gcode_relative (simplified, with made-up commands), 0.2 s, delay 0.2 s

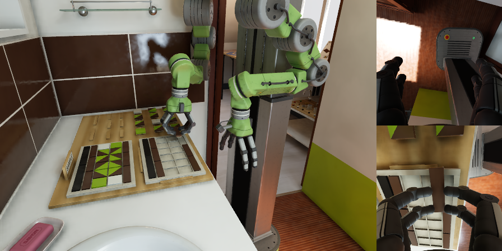R 281 20 49, 10 0 -100, -98 18 -9, 17, tips 18 -18 130, 18 15 130, -18 16 130, -18 -16 131. L 125 200 6, 0 0 -100, 0 -100 0, 126, tips 18 74 147, 18 -74 147, -18 -74 147, -18 74 147. Base. Camera 582 801 456, -37 -83 -41, -91 41 -2

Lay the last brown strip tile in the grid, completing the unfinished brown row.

T1 G91 G1 X-0.6 Y2.1 Z-0.7 A0.0 B0.0 C0.0 S2.1
T2 G91 G1 X0.0 Y0.3 Z-0.1
